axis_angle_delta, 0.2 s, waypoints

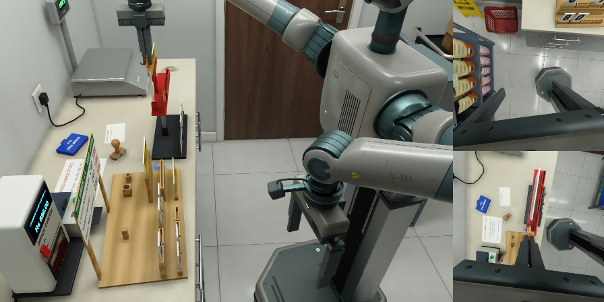R 610 -356 399, -1 -3 -100, -98 21 0, 3. L 385 353 285, 0 0 -100, 0 -100 0, 128. Base. Camera 674 746 937, -21 -73 -64, -96 27 1

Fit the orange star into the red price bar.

right position: 0.0 -0.1 -0.7; rotation: 0.98 0.19 -0.01 0.4; gripper: 0.0
left position: 0.0 0.0 0.0
base: 0.0 0.0 0.0
